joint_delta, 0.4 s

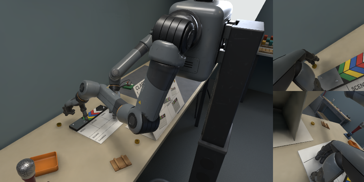R joints 57 30 -93 77 112 -43 -83, 427 -15 20, 0 0 -100, -50 87 0, 34, tips 17 22 124, 26 72 125, 6 72 124, -13 40 66. L joints 4 14 -28 89 -9 -57 42, 552 172 76, 0 0 -100, -99 -11 0, 96, tips 17 13 122, 29 -106 124, 6 -107 125, -13 -40 66. Torso joints 854. Base. Camera -115 779 711, 41 -77 -49, -87 -49 4

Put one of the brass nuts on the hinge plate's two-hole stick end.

R490492507481507493481499t499500501i500500500m500501500r500500500 L529515508490547500463478t500485502i499516502m500514500r500500500 B500500500
